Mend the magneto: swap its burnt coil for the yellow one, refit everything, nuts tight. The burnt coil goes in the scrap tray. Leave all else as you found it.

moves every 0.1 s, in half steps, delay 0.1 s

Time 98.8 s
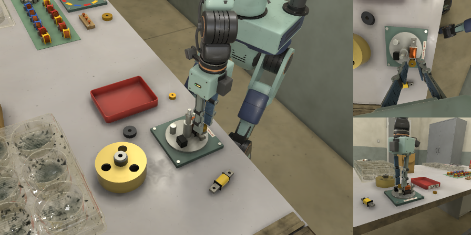C546 R531667406500600500572500569029e527544477

R500500500500614500500
R500500500500616500500
R502500501500618500500
R500500500500616500500
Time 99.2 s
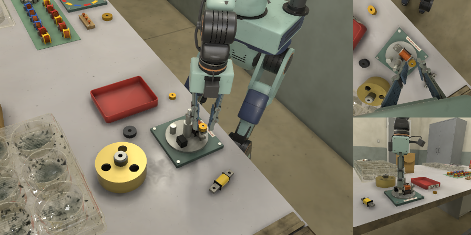C546 R531667406501600500598499478029e537541474

R500500500499616502500
R500500500499614502500
R500500500500614500500e525496492
R500500500500616500500
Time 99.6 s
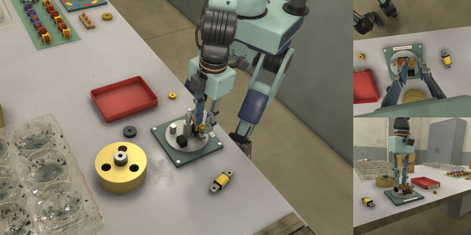C546 R531667406500600500546500411029e544540472

R500500500500616500500
R502500501500616500500
R499500502500614500500
R500500500500614500500
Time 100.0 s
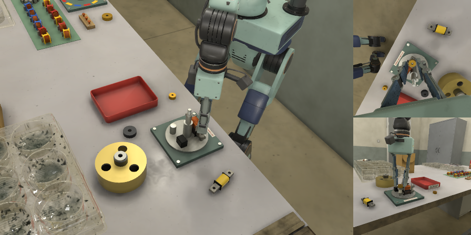C546 R530667406500600500460500408029e551539470

R500502500500614500500
R500502500500614500500
R500502500502614501500
R502502501502616501500
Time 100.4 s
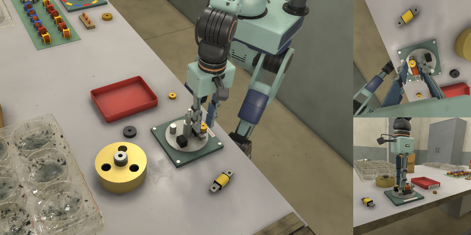C546 R530667406501600500408500461029e557540468

R500500500500608500484
R500498500499568502500
R500500500
R500502500500502500500
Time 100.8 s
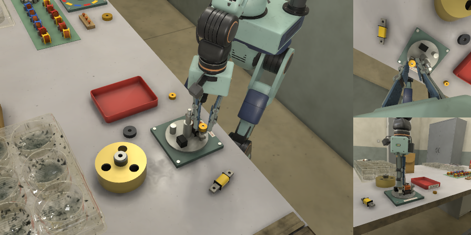C546 R530667406500600500403500522022e563541466

hold
hold
hold
hold
R500500500500452500500e480498507
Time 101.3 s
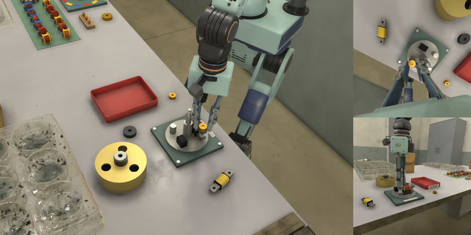C546 R530667406500600500403500522022e563541466

R500500500500402500500
R500500500500384500500
R500500500500384500500
R500500500500386500500
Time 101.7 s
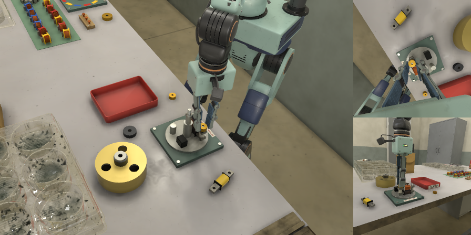C546 R530667406500600500410500456022e558540468

R500500500500384500500
R502500501501384498500
R502500501501386498500
R502500501500382500500
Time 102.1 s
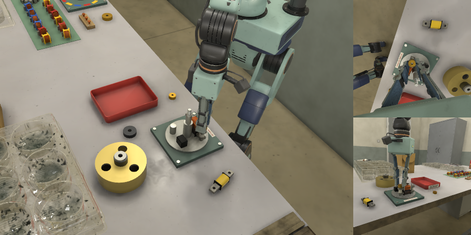C546 R530667406500600500476500403022e551540470

R502500501501382498500e460502512
R502500501501386498500
R501500502501384498500
R501500502501384498500
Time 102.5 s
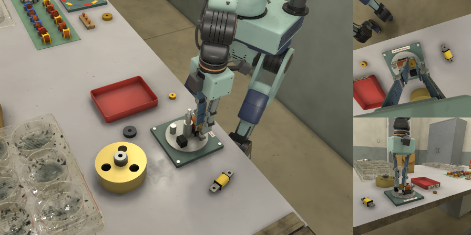C546 R531667406500600499569500427022e542540473

R501500502502386499500
R501500502502384501500
R499500502500386500500
R499500502501384498500e458512511
